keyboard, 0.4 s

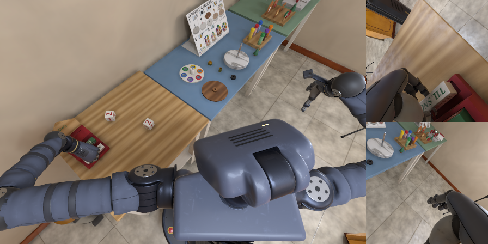R 526 578 438, 0 100 0, 51 0 86, 96, tips 15 -12 123, 21 106 124, 4 106 125, -13 107 122, -28 104 102. L -432 848 287, -10 89 44, -78 -34 52, 12, tips 15 -28 124, 15 -65 126, 7 -46 62, -10 -42 56, -22 -41 51. Base. Camera 906, 1 87 49, 100 -2 0

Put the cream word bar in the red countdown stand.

L> a3 f7 s2 x12 ring 0 -1 -1
